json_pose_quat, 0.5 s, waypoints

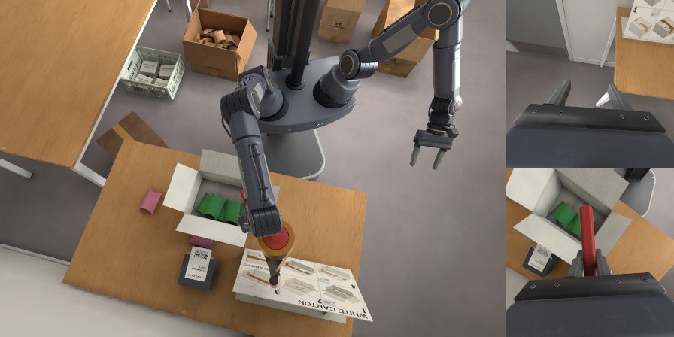R 539 -316 307, -30 -6 -95, -22 98 0, 22. L 479 340 212, 69 -28 -67, -38 -93 0, 71. Base. Camera 721 -352 1226, -34 7 -94, 22 98 -1
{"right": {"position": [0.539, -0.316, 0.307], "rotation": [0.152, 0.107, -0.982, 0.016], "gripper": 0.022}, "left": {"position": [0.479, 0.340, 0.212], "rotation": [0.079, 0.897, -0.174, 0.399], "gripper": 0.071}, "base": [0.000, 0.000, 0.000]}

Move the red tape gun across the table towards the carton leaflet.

{"right": {"position": [0.534, -0.182, 0.308], "rotation": [0.148, -0.178, -0.972, -0.030], "gripper": 0.000}, "left": {"position": [0.479, 0.340, 0.213]}}
